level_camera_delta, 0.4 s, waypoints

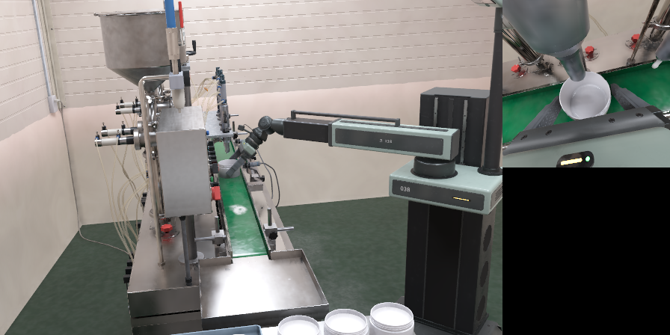R -135 694 2194, -70 71 -8, -12 0 99, 110. Camera 824, -2 30 95, 100 5 0

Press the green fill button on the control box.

R532464501498500521500
